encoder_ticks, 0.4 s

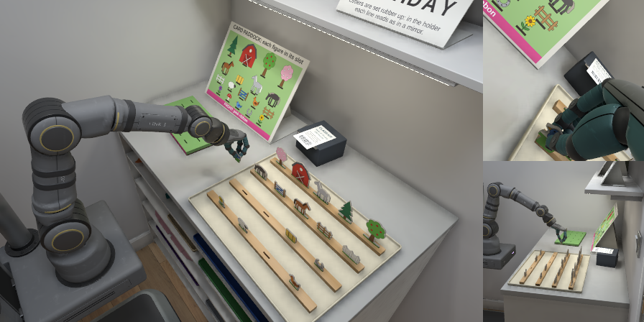R joints 6 8 2 109 1 21 -2, 542 -14 93, 9 0 -100, 100 -4 9, 0, tips 12 34 104, 17 45 105, 3 46 105. Torso joints 455. Base. Camera 110 -638 769, 43 59 -68, 80 -59 -1
2113,2134,2074,3291,2064,2290,2021,0,12,34,104,17,45,105,3,46,105,455,0,0,2048

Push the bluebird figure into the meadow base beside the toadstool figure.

1861,2226,2005,3192,1775,2329,2452,0,15,47,99,17,36,102,3,42,103,455,0,0,2048
